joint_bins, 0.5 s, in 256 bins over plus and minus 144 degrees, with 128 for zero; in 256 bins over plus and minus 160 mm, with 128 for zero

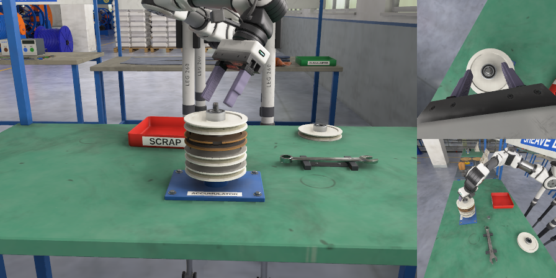R joints 30 109 -96 89 74 -93 -76, 870 49 196, 41 -42 -81, -72 -70 -1, 65. Torso joints 659. Base. Camera 1656 139 358, -94 -13 -30, -14 99 -1

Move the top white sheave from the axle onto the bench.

128 127 127 129 127 129 129 58 128 128 128 128
